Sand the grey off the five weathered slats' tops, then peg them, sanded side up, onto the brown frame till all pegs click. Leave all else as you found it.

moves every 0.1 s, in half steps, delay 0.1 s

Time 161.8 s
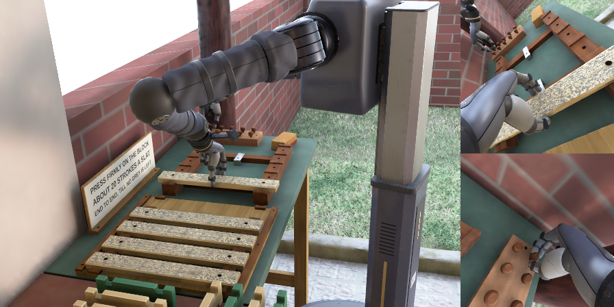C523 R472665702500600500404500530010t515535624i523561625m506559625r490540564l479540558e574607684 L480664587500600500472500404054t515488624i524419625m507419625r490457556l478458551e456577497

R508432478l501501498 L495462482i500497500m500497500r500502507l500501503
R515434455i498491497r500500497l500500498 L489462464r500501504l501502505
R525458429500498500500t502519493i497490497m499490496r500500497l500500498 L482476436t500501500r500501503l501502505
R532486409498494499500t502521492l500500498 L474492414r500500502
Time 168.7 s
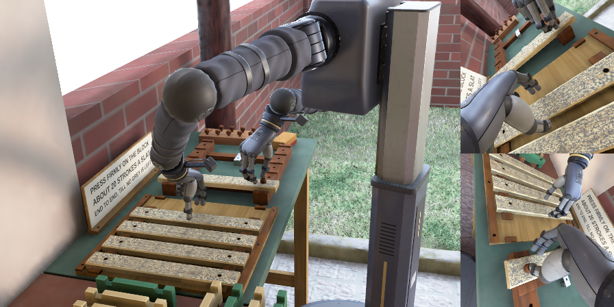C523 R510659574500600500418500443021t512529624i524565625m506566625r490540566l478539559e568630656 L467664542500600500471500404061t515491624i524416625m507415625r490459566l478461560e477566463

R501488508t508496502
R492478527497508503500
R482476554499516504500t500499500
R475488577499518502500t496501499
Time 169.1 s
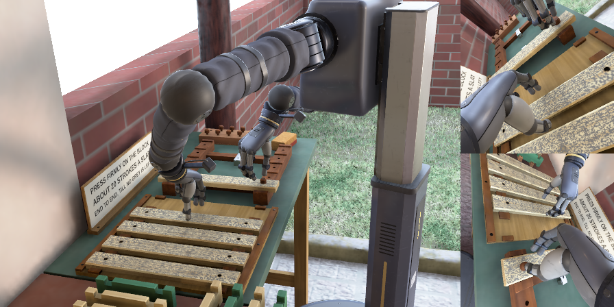C523 R509657577501600500416501445024t520526626i524565625m506566625r490540566l478539559e569629657 L466665542500600500471500404061t515491624i524416625m507415625r490459566l478461560e478566463

R469496593500518500500
R464500599500520500500t497501499l500500501e526470552
R463502597500522500500e524470548
R465502594500522500500
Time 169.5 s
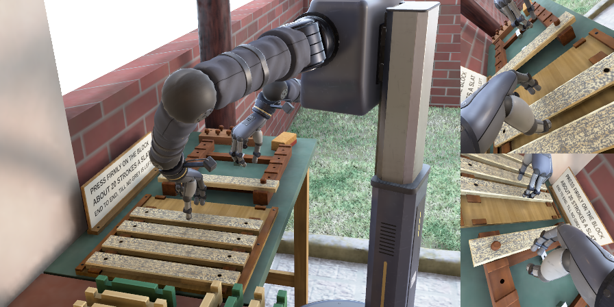C523 R503655596500600500409500458023t516527625i524565625m506566625r490540566l478539559e574624668 L467664542500600500471500404061t515491624i524416625m507415625r490459566l478461560e477566463

R467500596500524500500
R467500599500524500500
R465502597500524500500
R464502596502524501500
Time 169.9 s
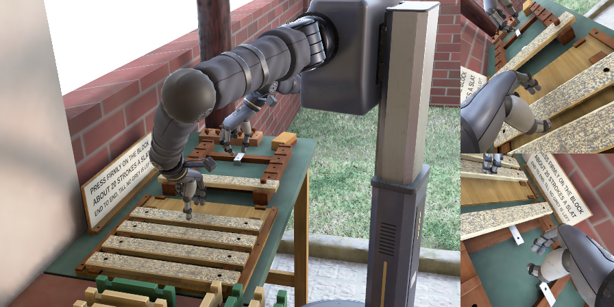C523 R495655618500600500403500475023t515528625i524565625m506566625r490540566l478539560e579619676 L467664542500600500471500404061t515491624i524416625m507415625r490459566l478461560e477565463

R467502596502524501500
R467500596500526500500
R467500596500526500500
R465502597502524501500e498480517
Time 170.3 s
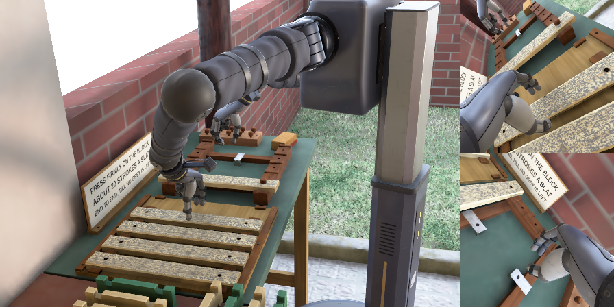C523 R487656639500600500400500494023t515528625i524565625m506566625r490540566l478539560e582615680 L467664542500600500471500404061t515491624i524416625m507415625r490459566l478461560e477566463

R465502597502522501500
R465502597500522500500
R465500597500522500500
R467500596502520501500
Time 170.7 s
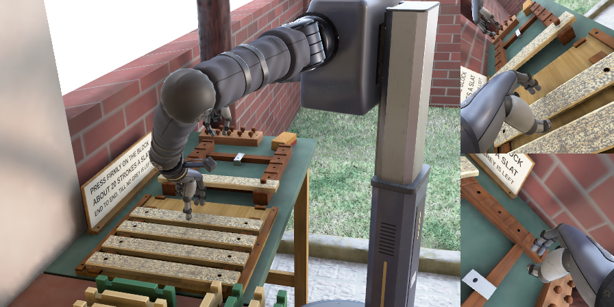C523 R480656661500600500401500512023t515528625i524565625m506566625r490540566l478539560e580611683 L467664542500600500471500404061t515491624i524416625m507415625r490459566l478461560e477566463

R467500596502518501500
R466502593500516500500
R469504584500514500500
R479514561
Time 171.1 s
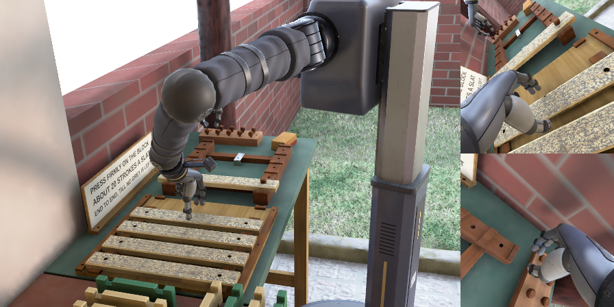C523 R472656682500600499403500526023t515528625i524565625m506566625r490540566l478539560e576608684 L467664542500600500471500404061t515491624i524416625m507415625r490459566l478461560e477566463

R487520539
R495514517
R499504504502502501500
hold
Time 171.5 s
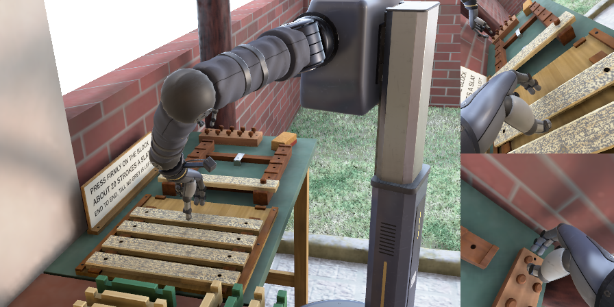C523 R469659692500600499404500529023t515528625i524565625m506566625r490540566l478539560e572607684 L466664542500600500471500404061t515491624i524416625m507415625r490459566l478461560e477566463

hold
R501510498
R501520498
R500526500
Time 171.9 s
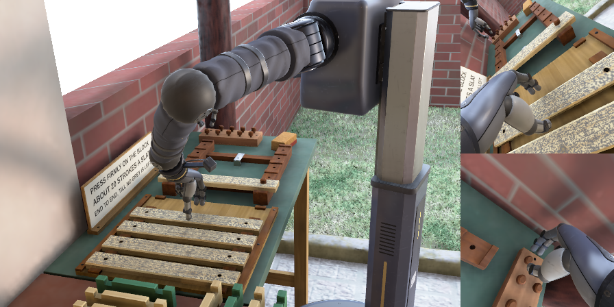C523 R469660692500600500404500530023t515528625i524565625m506566625r490540566l478539560e572608683 L467664542500600500471500404061t515491624i524416625m507415625r490459566l478461560e477566463

R500526500t500505500i500497501m500497501
R500520500t500506500m500496501
R500512500i500495500m500495500
R500506500t500505500i500493500m500494500
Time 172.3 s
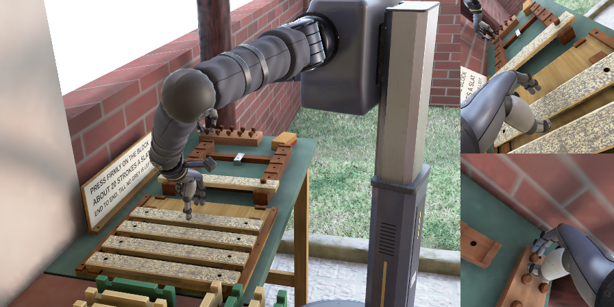C523 R469665692500600500405500530018t515531625i524564626m506564626r490540566l478539560e572609682 L467664542500600500471500404061t515491624i524416625m507415625r490459566l478461560e477566463

Rt499505500i500493500m500494500
Rt499500500i500494500m500500499
Rt500506498i499497499m500497498
R500494500t501515494i498495497m499493496r500501498l501500498
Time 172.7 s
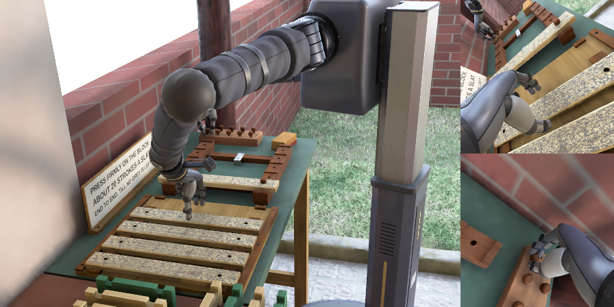C523 R469666692500600500404500530011t515532625i524557626m506560626r490540566l478539560e572610682 L467664542500600500471500404061t515491624i524416625m507415625r490459566l478461560e477566463

R502484501t503523491i498492496m499489495r500500497
R502464501t502518494i499493497m499491496l501500497
R500446494t502516495m500490496r500500497
R496434478t501515495r500500497l501500497e497478516
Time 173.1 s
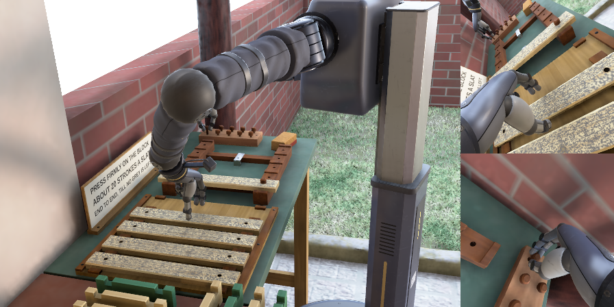C523 R469662692500600500404500530008t516535624i524557625m506560625r491540564l479539558e572608683 L467664542500600500471500404061t515491624i524416625m507415625r490459566l478461560e477566463

R490434457500498500500
R483456429500494500500r500500497l500500498
R478484406498490499500l500500498
R478498398498488499500
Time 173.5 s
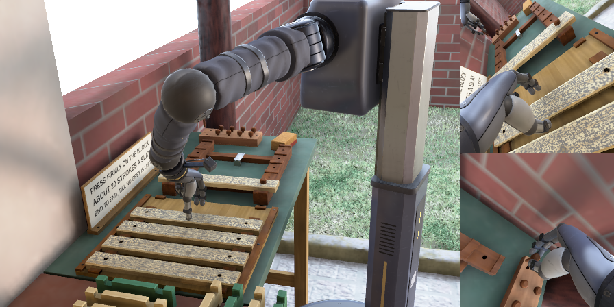C523 R466650683499600500404499528008t516535624i525557625m506560625r491540561l479539555e570606684 L467664542500600500471500404061t515491624i524416625m507415625r490459566l478461560e477566463

R476500400500484500500r499501497l500501498
R476500400500482500500
R479498399500482500500
R479496399500482500500t500515495r500501499l500501499e460504473
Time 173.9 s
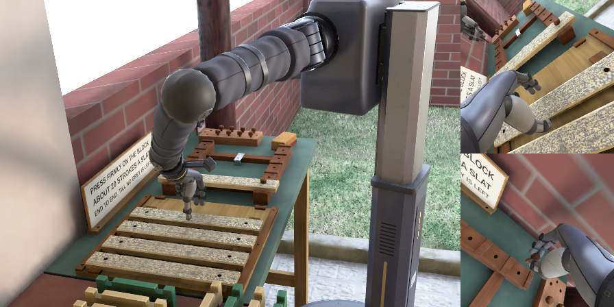C523 R461649660500600500401500517008t516535624i525557625m506560626r490541558l479540553e562609678 L467664542500600500471500404061t515491624i524416625m507415625r490459566l478461560e477566463

R476498400500480500500
R476498400500480500500
R478500401500480500500r500501499l500501499
R478498401500480500500
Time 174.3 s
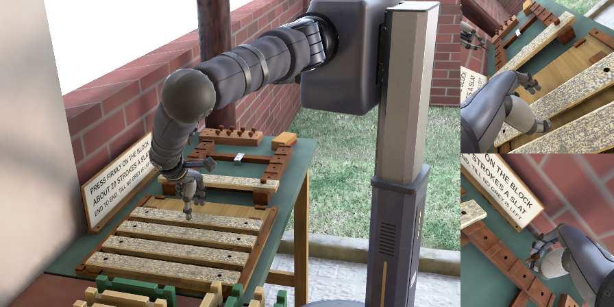C523 R456649637500600500400500502008t516535624i525557625m506560626r490541557l478541552e553610671 L467664542500600500471500404061t515491624i524416625m507415625r490459566l478461560e477566463

R478498401500482500500
R478498401499484502500
R478498401499484502500
R481500409500486500500e458492450
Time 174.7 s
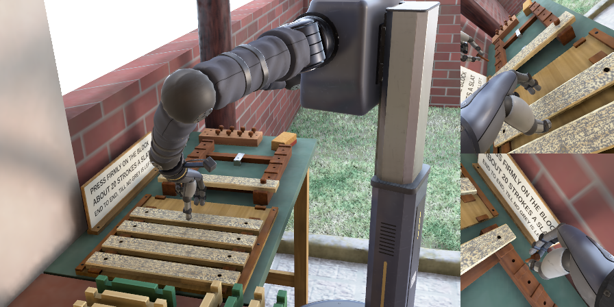C523 R451649615500600500401500488008t516535624i525557625m506560626r490542556l478542551e543611660 L467664542500600500471500404061t515491624i524416625m507415625r490459566l478461560e477566463

R483502422500490500500
R488510450
R495518475
R499512492
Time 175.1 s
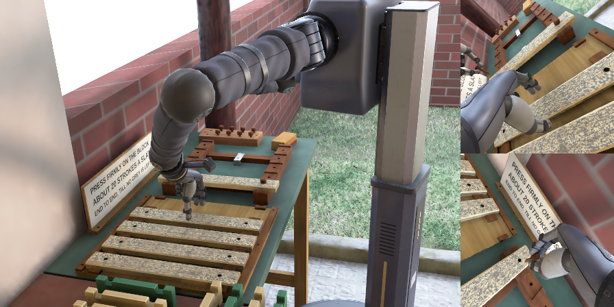C523 R447649598500600500402500480008t516535624i525557625m506560626r490542556l478542551e536610650 L466664542500600500471500404061t515491624i524416625m507415625r490459566l478461560e477565463

hold
hold
hold
R500508500
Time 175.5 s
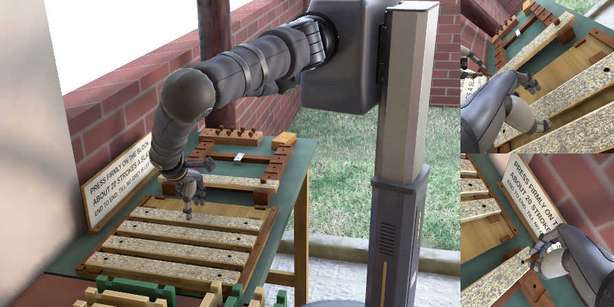C523 R447651597500600500402500480008t516535624i525557625m506560626r490542556l478542551e536611649 L467664542500600500471500404061t515491624i524416625m507415625r490459566l478461560e477565463

R501516498
R501516498
R500512500
R500512500
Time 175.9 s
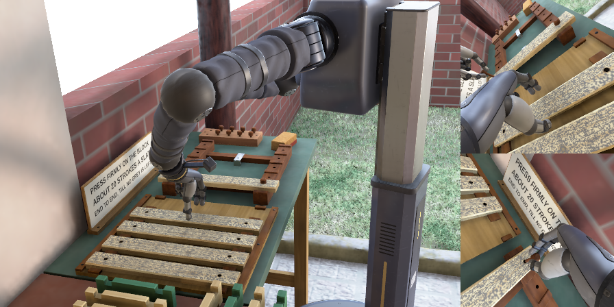C523 R447654597500600500402500480008t516535624i525557625m506560626r490542556l478542551e537612649 L467664542500600500471500404061t515491624i524416625m507415625r490459566l478461560e477565463

R501514498
R501514498
R500516500
R502522501
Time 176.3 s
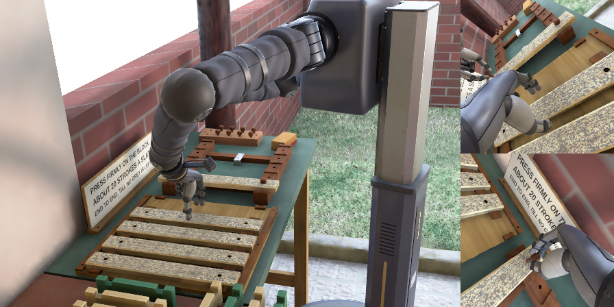C523 R447657597500600500402500480008t516535624i525557625m506560626r490542556l478542551e537613648 L467664542500600500471500404061t515491624i524416625m507415625r490459566l478461560e477565463

R502524501
R502518501t500516494i497492497m500489495r499501500
Rt500518494i497491497m500488495
Rt501520492i497490496m499487494
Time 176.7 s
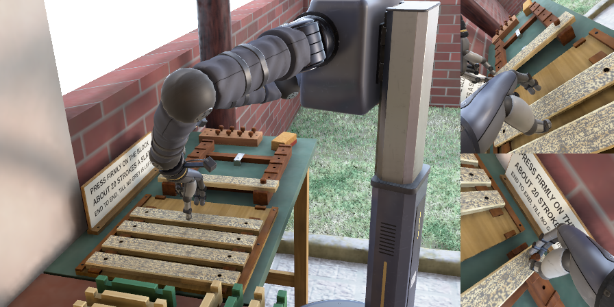C523 R447660597499600500402499480008t516535624i524557625m506560625r490542556l478542551e538614647 L467664542500600500471500404061t515491624i524416625m507415625r490459566l478461560e477565463

R502506501t501522492
Rt501517494i498492497m499490496 L499502502
R502504501t500505499i500498500m501497499e496494507 L499514502
R502502501t500499500i500501500m501501500e494490510 L499526502
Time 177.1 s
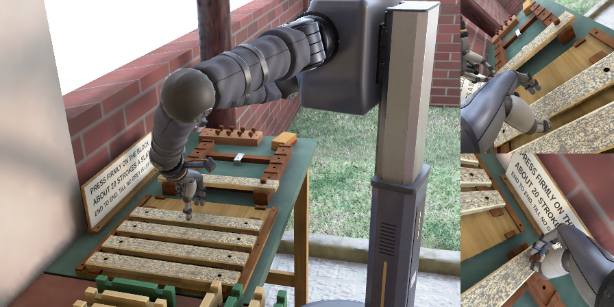C523 R447660597499600500402499480008t515535624i523556625m505560625r489543556l478542551e538614647 L467665542500600500471500404061t515491624i524416625m507415625r490459566l478461560e477565463

Rt500498500i500502500m501502500 L499528502
R500500500t500497500i500503500m501503500 L500528500t500496500i500504500m500504500
R500490500t500496500i500504500m500504500 L500522500t500495500i500505500m500505500
R500476500t500495500i500508500m500505500r500498503l501498503 L500512500i500505500m500505500
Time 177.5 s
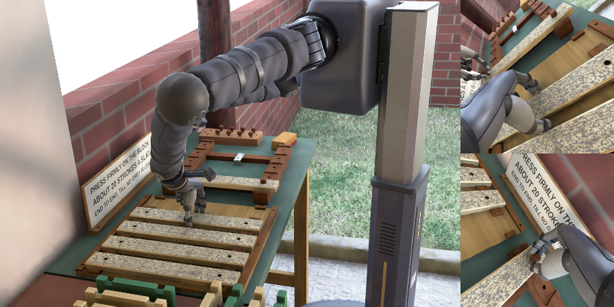C523 R447660597500600500402500480014t515532624i524560625m507563625r489543556l478542551e537613648 L466671542500600500471500404058t515490624i524418625m507417625r490459566l478461560e474568466

R502468501i500506500m500503500r500498506l500499503 L500504500t500496500i500505500m500505500
R497470500m500501500r500499504l500499504 Lt500496500i500505500m500505500
R481480497m500499500r500500503l500499502e477474502 Lt500496500i500505500m500505500
R468492494r500500502l501498504e469464496 Lt500501500i499500500m499500500
